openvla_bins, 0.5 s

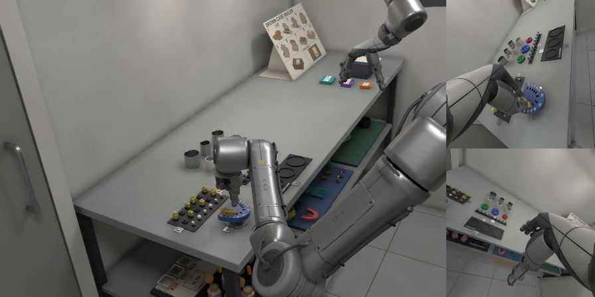R 400 -189 1387, 8 87 48, -72 -29 64, 104, tips 9 -10 133, 25 112 135, 7 113 135, -11 113 131. L 27 137 1303, 7 87 48, 18 47 -87, 2, tips 17 -39 134, 17 -64 135, 7 -48 69, -11 -45 62. Base. Camera 843, -8 -87 -48

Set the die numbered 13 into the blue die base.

128 128 128 128 128 128 255 128 128 128 128 128 128 128 128 128 128 128 128 134 141 134 128 134 132 0 128 128 128 128 128 128 128 128 128 128 128 128 128 128 128
